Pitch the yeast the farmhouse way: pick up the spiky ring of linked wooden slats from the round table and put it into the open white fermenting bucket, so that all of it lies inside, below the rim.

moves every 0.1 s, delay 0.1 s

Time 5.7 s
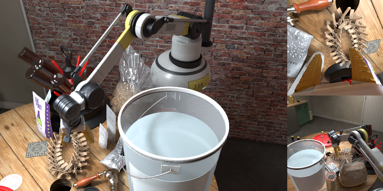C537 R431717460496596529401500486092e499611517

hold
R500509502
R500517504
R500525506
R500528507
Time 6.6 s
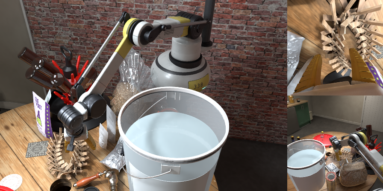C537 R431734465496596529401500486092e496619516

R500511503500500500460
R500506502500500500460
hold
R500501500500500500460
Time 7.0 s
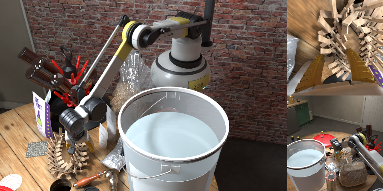C537 R431738466496596529401500486063e495622516

R500500500500500500490
R500500500500500500490
R500500500500500501490
hold
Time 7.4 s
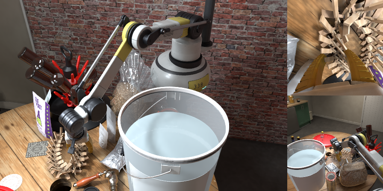C537 R431738466496596529401500486059e495622516

hold
hold
hold
hold
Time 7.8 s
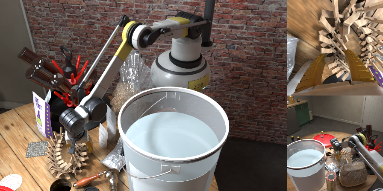C537 R431738466496596529401500486059e495622516

hold
R500491498
R500481495
R501470492499500500500
R504462489499500499500
R508455486498500499500
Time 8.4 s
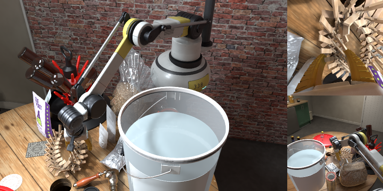C537 R431731464496596529401500486059e496618516

R513452484497500499500
R515450483496500499500
R517450482496500498500
R517451482496500498500
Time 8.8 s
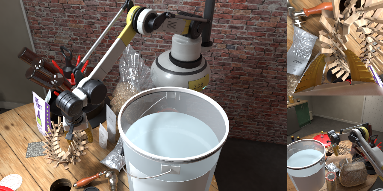C537 R437709457498597524401501486059e502601518

R517451482496500498500
R517451482496500498500
R517451482496500498500
R518450482496500498500
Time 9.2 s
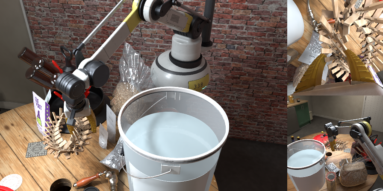C537 R444688449501598519401504486059e508591521

R517451483496500498500
R518451482496500498500
R519452482496500498500
R521453482496500498500
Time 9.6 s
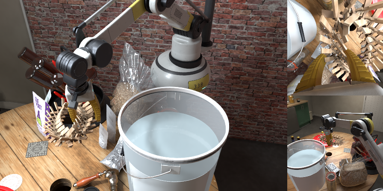C537 R452667442504599514401506486059e513585522

R524453483495500498500
R527455484495500498500
R530457484495500498500
R534459484495500497500
